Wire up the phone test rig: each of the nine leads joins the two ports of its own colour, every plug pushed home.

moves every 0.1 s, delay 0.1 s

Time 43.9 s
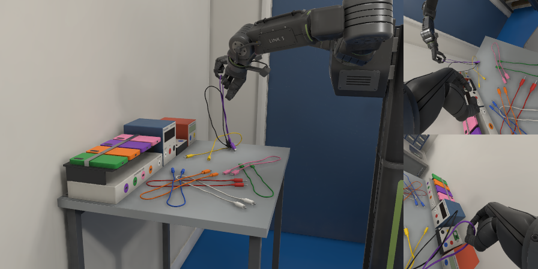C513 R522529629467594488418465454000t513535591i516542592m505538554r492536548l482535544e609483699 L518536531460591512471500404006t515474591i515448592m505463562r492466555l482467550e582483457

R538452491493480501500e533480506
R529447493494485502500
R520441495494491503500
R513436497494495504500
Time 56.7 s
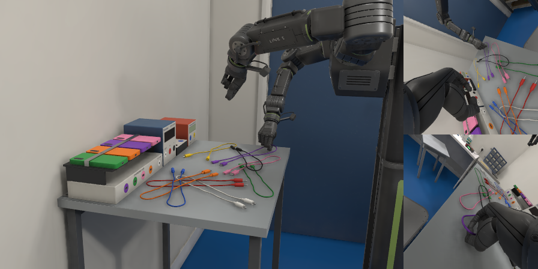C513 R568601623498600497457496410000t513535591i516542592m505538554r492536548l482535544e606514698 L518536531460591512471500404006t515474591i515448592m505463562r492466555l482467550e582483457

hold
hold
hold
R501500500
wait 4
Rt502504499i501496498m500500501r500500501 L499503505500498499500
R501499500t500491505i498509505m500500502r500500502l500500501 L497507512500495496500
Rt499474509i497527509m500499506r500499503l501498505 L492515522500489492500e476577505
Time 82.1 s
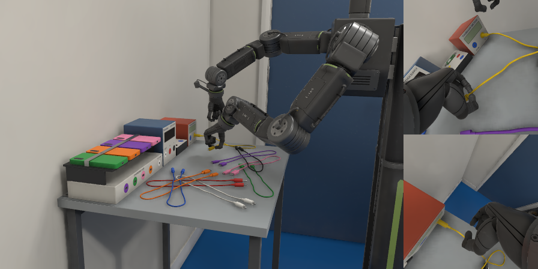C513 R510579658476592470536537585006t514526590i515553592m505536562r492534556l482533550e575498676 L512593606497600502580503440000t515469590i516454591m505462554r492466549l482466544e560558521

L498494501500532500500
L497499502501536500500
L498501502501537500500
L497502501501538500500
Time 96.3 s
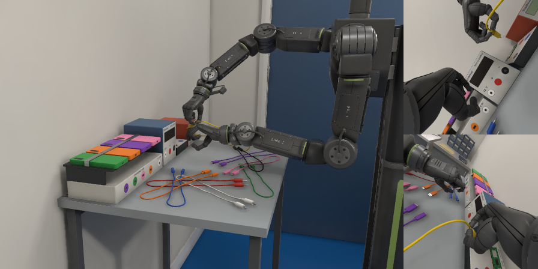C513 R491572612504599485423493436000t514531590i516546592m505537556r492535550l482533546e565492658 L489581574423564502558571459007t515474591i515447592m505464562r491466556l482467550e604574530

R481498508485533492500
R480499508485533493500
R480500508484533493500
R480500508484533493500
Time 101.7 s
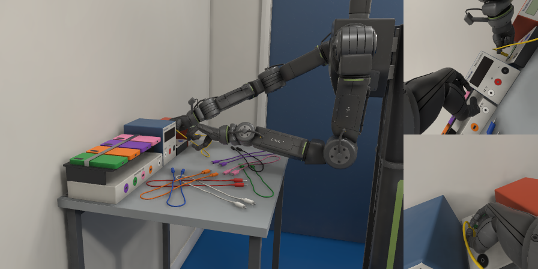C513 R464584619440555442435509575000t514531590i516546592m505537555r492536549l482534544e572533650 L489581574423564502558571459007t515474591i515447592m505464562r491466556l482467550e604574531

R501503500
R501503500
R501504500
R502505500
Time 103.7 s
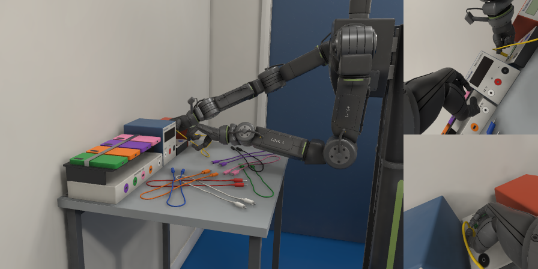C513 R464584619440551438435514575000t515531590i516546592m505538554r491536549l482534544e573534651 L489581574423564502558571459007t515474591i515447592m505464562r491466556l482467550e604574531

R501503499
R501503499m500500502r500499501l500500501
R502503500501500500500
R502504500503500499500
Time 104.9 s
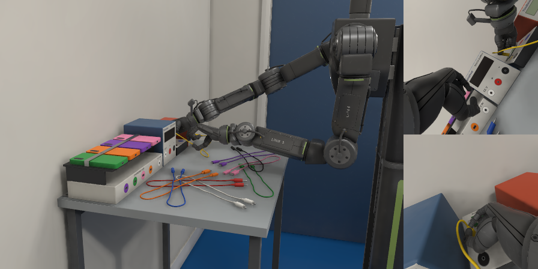C513 R464586619440553440435511575000t516532590i516546591m505537555r491535549l482534544e572535649 L489581574423564502558571459007t515474591i515447592m505464562r491466556l482467550e604574531

R502503500501500499500t499506497i500494497m500501498r500501499l500501499
R503505500502500499500r500501499l500501499
R503507499
R503509499502500500500r500500499l500500499
R502509500
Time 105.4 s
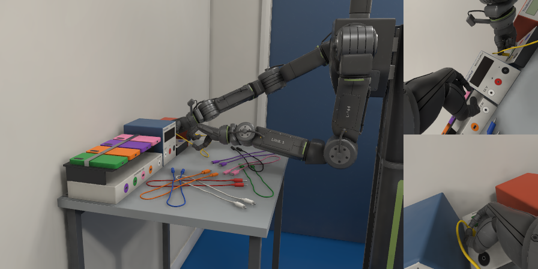C513 R464587618441555441435510575000t516532590i516545591m505538553r491536548l482535543e572535647 L489581574423564502558571459007t515474591i515447592m505464562r491466556l482467550e604574531

R501505500t500505498i501495497
R501503500t500503499i501497498
R502502501t500502500i501497499m500499502r500499501l501500501
R503501501t500502499r500499502l501499502
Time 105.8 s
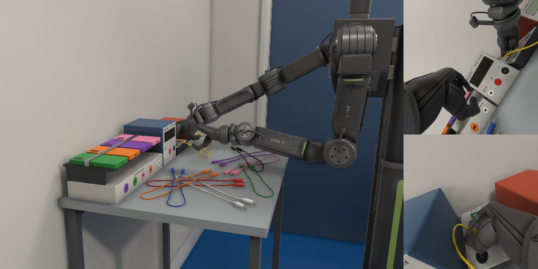C513 R464589618441555441435510575000t515532590i516545592m505538553r491536547l481535543e572536646 L489581574423564502558571459007t515474591i515447592m505464562r491466556l482467550e604574531

R503500500m500499503
Rr500500502l500499502
R501499499
hold
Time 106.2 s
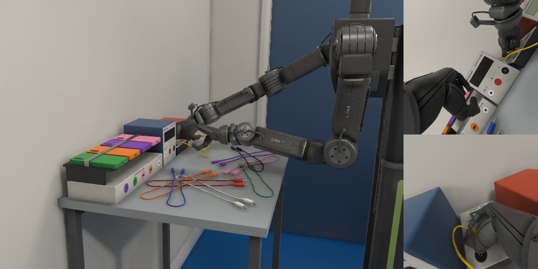C513 R464589618441555441435510575000t515531590i516545592m505537556r492535550l482534545e573536646 L489581574423564502558571459007t515474591i515447592m505464562r491466556l482467550e604574531

hold
hold
Rt500502499i500498499
Rt500501500i500499500
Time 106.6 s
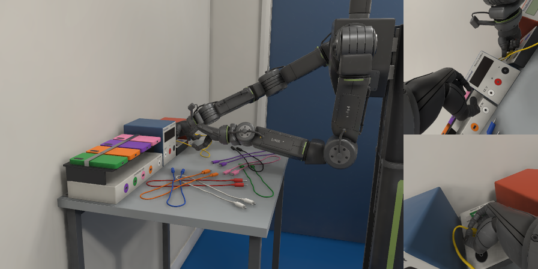C513 R464589618441555441435510575000t515531590i516545592m505537556r492535550l482534546e572536646 L489581574423564502558571459007t515474591i515447592m505464562r491466556l482467550e604574531

Rt500499500i500501500
Rt500498500
Rt500497500i500502500
R502498500t500495500i499506500m500500502r500500501l500500501
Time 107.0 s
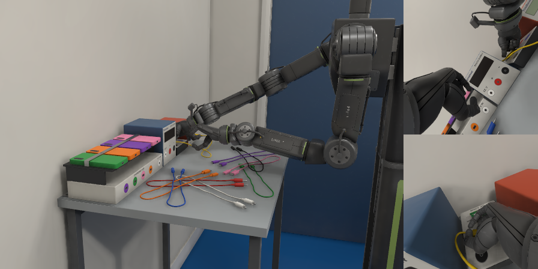C513 R464589618441555441435510575000t515530591i516546592m505537556r492535550l482534546e572536646 L489581574423564502558571459007t515474591i515447592m505464562r491466556l482467550e604574531

Ri499507500m500500504r500499503l500499502
Rt500498500m500500504r500498503l500499503
R501499500m500500504r500499503l501499503
hold
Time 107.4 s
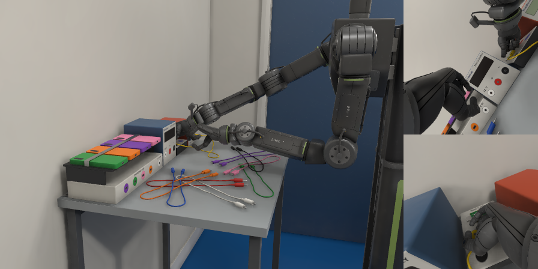C513 R464589618441555441435510575006t515526591i515553592m505537561r492534553l482533549e573536646 L489581574423564502558571459007t515474591i515447592m505464562r491466556l482467550e604574531

Rr500500502
hold
R502498500
R503497501
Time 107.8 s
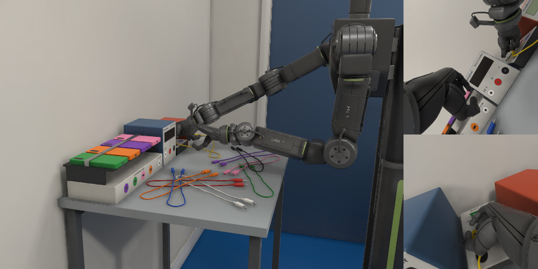C513 R464589618441555441435510575006t515526591i515553592m505537562r492534555l482532550e572536646 L489581574423564502558571459007t515474591i515447592m505464562r491466556l482467550e604574531

R504495502
R508489507e502494520
R513482510
R519476510 L501499500
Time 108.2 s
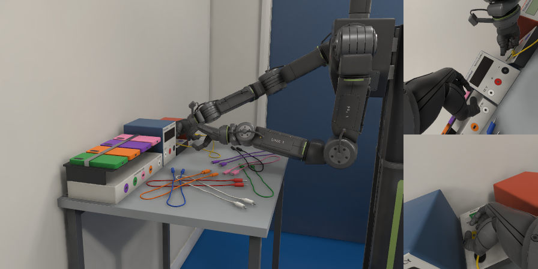C513 R466585620440555441435510575006t515526591i515553592m505537562r492534555l482532550e574535652 L489581574423564502558571459007t515474591i515447592m505464562r491466556l482467550e604574531

R523474507
R521476502
R517481499
R510489498
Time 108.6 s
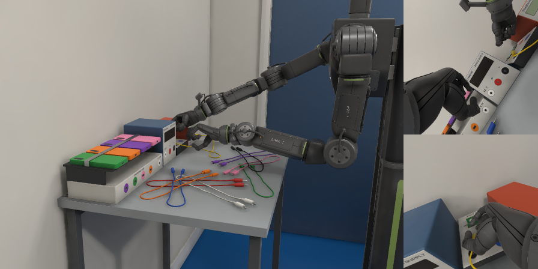C513 R472579621440555441435510575006t515526591i515553592m505537562r492534555l482532550e578533663 L489581574423564502558571459007t515474591i515447592m505464562r491466556l482467550e604574531

hold
R502498499
hold
hold
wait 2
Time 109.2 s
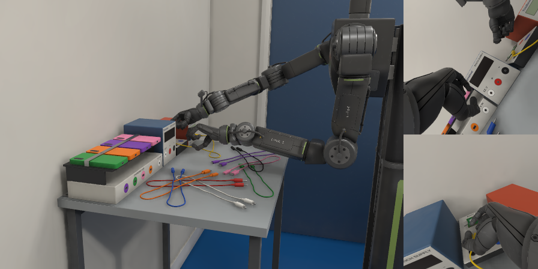C513 R473577621441555441435510575006t515526591i515553592m505537562r492534555l482532550e578533665 L489581574423564502558571459007t515474591i515447592m505464562r491466556l482467550e604574531

hold
R502490501 L505499508499503496500t500502500i500498500
R503480503 L511498518497507491500
R507466509e502480520 L518496535495512483500e464495466
R512460516e506475528 L522497548492516477500e447490466
R520465529e516477537 L520500557488519473500e434486482
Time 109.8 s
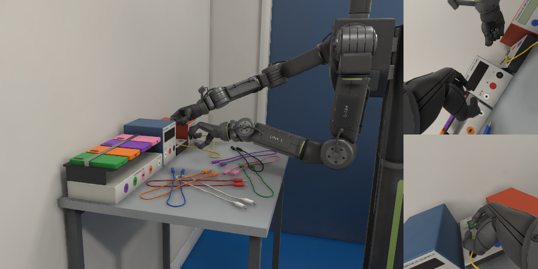C513 R475568624440555441435510575006t515526591i515553592m505537562r492534555l482532550e579528670 L494580584434575507563559450010t515476591i515445592m505464562r491466556l482467550e595573522

R528475540e526483542 L514504561486521472500e428481503
R533487549e534488543 L501508562484522472500e422473521
R534494549e536490539 L489512561483522473500e419462532
R525498536 L479514553484520476500e423455538
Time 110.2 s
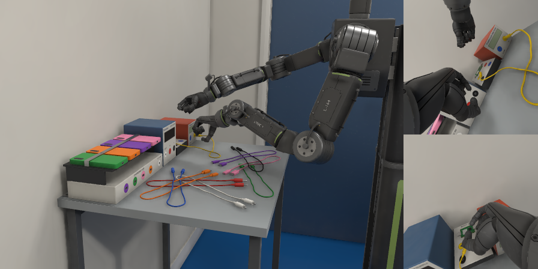C513 R485562638440555442435510575006t515526591i515553592m505537562r492534555l482532550e589523684 L496584604463593504562528427010t515476591i515445592m505464562r491466556l482467550e570565527

L474514543486517480500e437454542
L477511530490512485500
L484506520494508490500
L492502511
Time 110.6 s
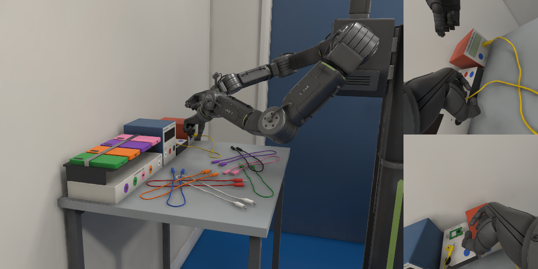C513 R488562643441555441435510575006t515526591i515553592m505537562r492534555l482532550e593522688 L489589616481598495553505415010t515476591i515445592m505464562r491466556l482467550e554553539

R502499499 L497500505499502498500
hold
hold
L501499499
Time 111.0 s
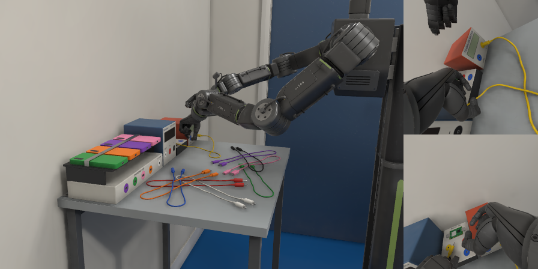C513 R488562643441555441435510575006t515526591i515553592m505537562r492534555l482532550e593522688 L488589618483598494551504414010t515476591i515445592m505464562r491466556l482467550e553551541

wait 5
R501499498
hold
hold
hold
L499507500
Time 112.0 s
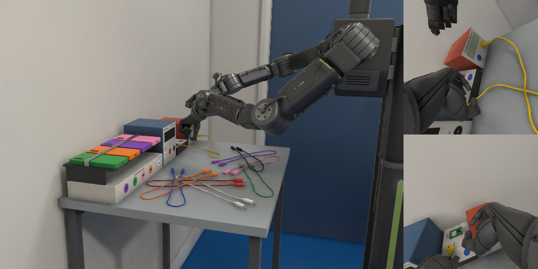C513 R488562643441555441435510575006t515526591i515553592m505537562r492534555l482532550e593522688 L488589618483598494551504414010t515476591i515445592m505464562r491466556l482467550e553551541

L497515502
L497520502
L498519502
L499516500
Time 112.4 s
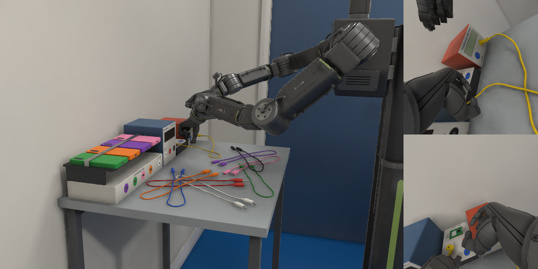C513 R488562643441555441435510575006t515526591i515553592m505537562r492534555l482532550e593522688 L487595619483598494551504414010t515476591i515445592m505464562r491466556l482467550e553551543

L500511499
L501506499
hold
hold
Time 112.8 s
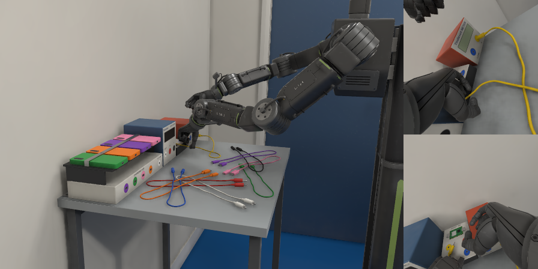C513 R488562643441555441435510575006t515526591i515553592m505537562r492534555l482532550e593522688 L487598619483598494551504414010t515476591i515445592m505464562r491466556l482467550e554551544

Lt500497500i500503500
Lt500495500i501506500
hold
Li501506500
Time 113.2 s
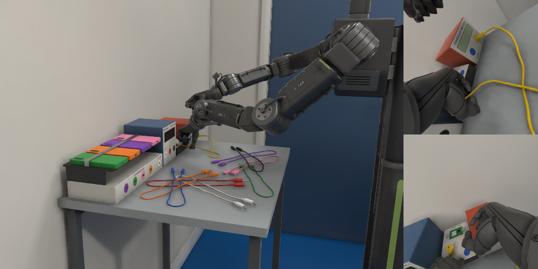C513 R488562643441555441435510575006t515526591i515553592m505537562r492534555l482532550e593522688 L487598619483598494551504414003t515472591i515449592m505464562r491466556l482467550e554551544

Li501506500
Li500506500
Lt499498499i500505499
Lt500496499i501505498
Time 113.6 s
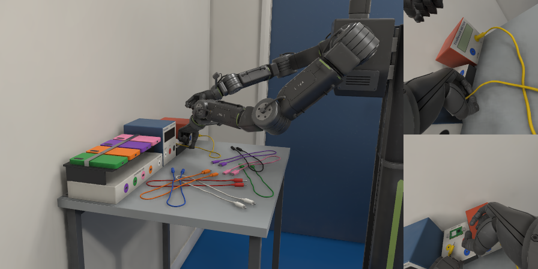C513 R488562643441555441435510575006t515526591i515553592m505537562r492534555l482532550e593522688 L487598619483598494551504414000t515471591i516456592m505464562r491466556l482467550e554551544

Lt500495500i501505498
hold
Lt500500499i500501499
Lt500497498i500504497m500500499r500500499l501500499
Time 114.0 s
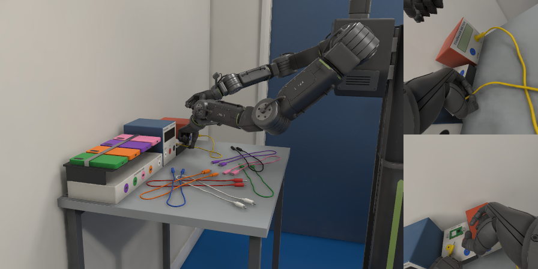C513 R488562643441555441435510575006t515526591i515553592m505537562r492534555l482532550e593522688 L487598619483598494551504414000t515469591i516457592m505464562r491466556l482467550e554551544

Lt500495497i501506496m500500497r500500497l501500498
hold
Lm500500497l501500498
Lm500500497r500500498l500500498
Lr500500498
L501497499m500500497r500500498l500500498
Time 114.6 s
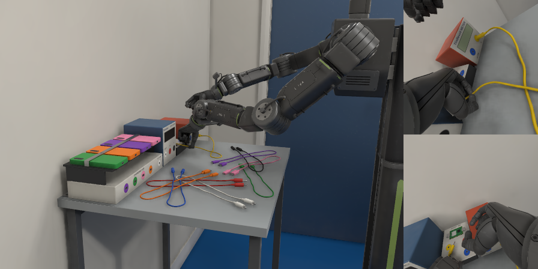C513 R488562643441555441435510575006t515526591i515553592m505537562r492534555l482532550e593522688 L487598619483598494551504414000t515469590i516457592m506463558r492466552l482467547e554551544

L502495498500501500500r500500498
L503487495500503500500m500500498r500500498l501499498
L504476490500505500500m500499498r500499498
L506467485500507500500l500499499
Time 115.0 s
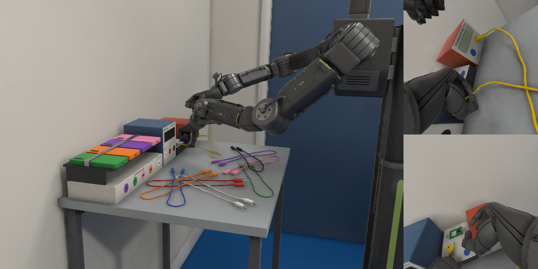C513 R488562643441555441435510575006t515526591i515553592m505537562r492534555l482532550e593522688 L488596618483598494550504413000t515469590i516457592m506463555r492466550l482467545e553551542

L508463482500509500500
L510468480500511500500r500499499l500499499
L513478479500514500500
L518492478500516499500
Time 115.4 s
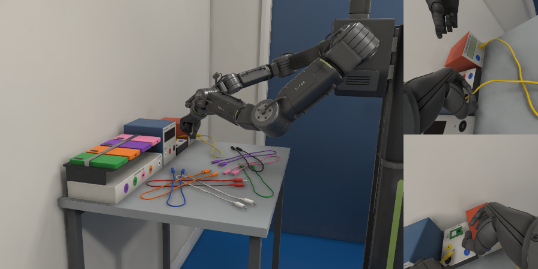C513 R488562643441555441435510575006t515526591i515553592m505537562r492534555l482532550e593522688 L490585613482598496540504409000t515469590i516457592m506462554r492465549l482466544e551551533

L522505477500518499500
L525516478500518499500
L527521482500517500500
L528524487500514500500
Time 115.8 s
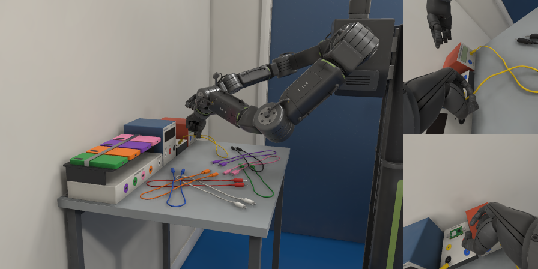C513 R488562643441555441435510575006t515526591i515553592m505537562r492534555l482532550e593522688 L497586606482598500521504402000t515469590i516457592m506462554r492465548l482465544e554553524

L527524492500511500500
L526524496500509499500
L526524499500507499500
L525522500500506500500
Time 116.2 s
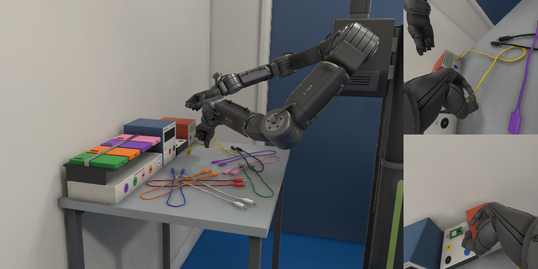C513 R488562643441555441435510575006t515526591i515553592m505537562r492534555l482532550e593522688 L506595603482598502508504400000t515469590i516457592m506462554r492465548l482465544e558556519

L523520500500505500500
L518516499500504500500
L513511499500503500500
L509507499
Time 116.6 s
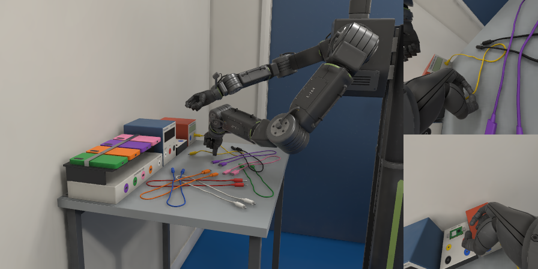C513 R488562643441555441435510575006t515526591i515553592m505537562r492534555l482532550e593522688 L513602603482598503502504400000t515469590i516457592m506462554r492465548l482465544e561559518

hold
hold
L501499500
hold
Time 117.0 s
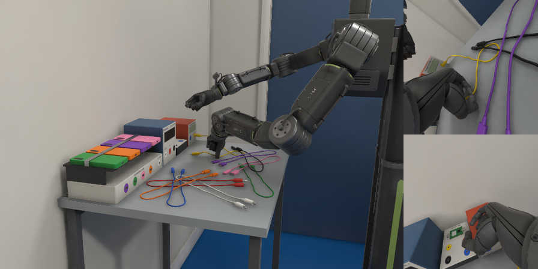C513 R488562643441555441435510575006t515526591i515553592m505537562r492534555l482532550e593522688 L514603603482598503502503400000t515469590i516457592m506462554r492465548l482465544e562559517

hold
hold
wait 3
Lt500498500i500502499l500500501
Lt499510506i498489506m500501503r500500502
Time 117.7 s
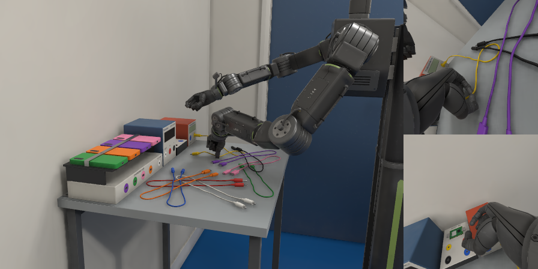C513 R488562643441555441435510575006t515526591i515553592m505537562r492534555l482532550e593522688 L514603603482598503502503400000t515469590i516457592m506462554r492465548l482465544e562559518

Lt498523510i497471510r500501505l501501504
Lt498528509i497466508m500501507r500501504l500501503
Lt498529505i498466504m500500505
Lt497528501i499473499m500500505r500500502l500500501
